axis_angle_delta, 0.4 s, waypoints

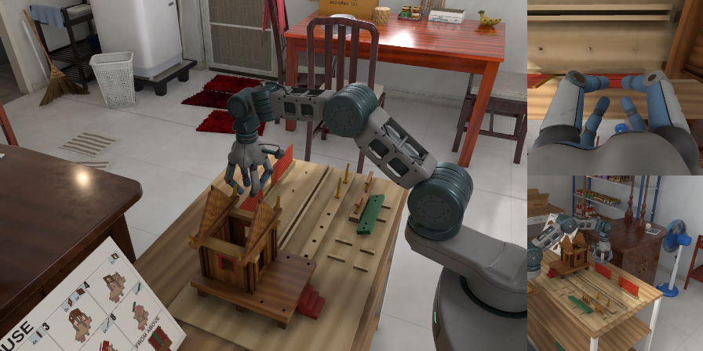R 707 -157 143, -1 0 -100, 75 66 -1, 35, tips 0 -27 157, 27 0 157, 0 27 157, -27 0 157. Base. Camera 290 747 870, 31 -76 -57, -93 -37 -2

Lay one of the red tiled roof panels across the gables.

position: 0.7 -0.8 -4.6; rotation: -0.05 -0.97 0.22 0.8; gripper: 3.5; thumb: 0.0 0.0 0.0; middle: 0.0 0.1 0.0; ring: 0.0 0.0 0.0
base: 0.0 0.0 0.1
